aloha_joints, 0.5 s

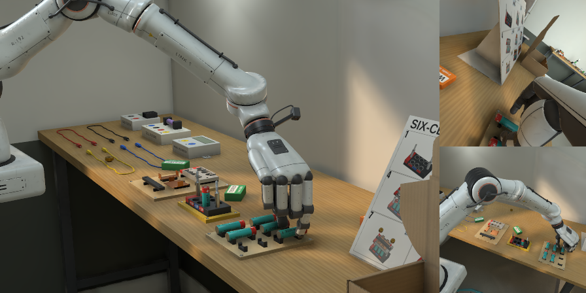R joints 43 49 78 -61 45 77, 546 -576 43, 1 -1 -100, -10 -99 1, 26, tips 21 33 177, 21 100 178, 9 61 105, -14 57 94, -30 56 83. Torso joints 510. Camera -331 -1728 567, 51 83 -24, 85 -53 -3
[0.748, 0.864, 1.355, -1.070, 0.787, 1.352, 0.19, 0.021, 0.033, 0.177, 0.021, 0.100, 0.178, 0.009, 0.061, 0.105, -0.014, 0.057, 0.094, -0.030, 0.056, 0.083, 0.510]

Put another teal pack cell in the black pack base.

[0.663, 1.060, 0.967, -1.167, 1.253, 0.959, 0.19, 0.021, 0.034, 0.176, 0.021, 0.099, 0.178, 0.008, 0.062, 0.105, -0.014, 0.056, 0.093, -0.030, 0.056, 0.084, 0.510]
